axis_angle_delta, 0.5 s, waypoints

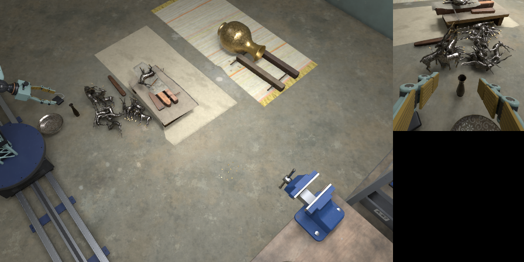R 460 212 274, 66 -28 -70, -44 -89 -7, 90. Base. Camera 393 -1508 2051, 33 38 -87, 75 -67 -1

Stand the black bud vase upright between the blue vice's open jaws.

position: 0.2 -1.5 -2.0; rotation: -0.73 0.25 0.63 4.6; gripper: 9.0
